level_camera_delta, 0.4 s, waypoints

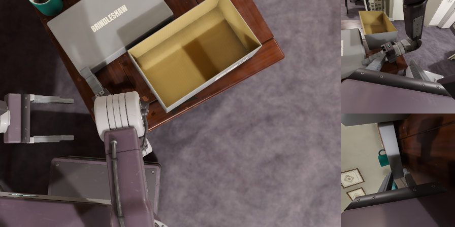R -226 1026 202, -55 29 78, 17 96 -24, 35. L -250 904 66, 82 57 3, 2 2 -100, 80. Camera 1069, 1 100 9, 100 -1 0

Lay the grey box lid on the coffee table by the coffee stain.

R502504499493500497511 L500500500
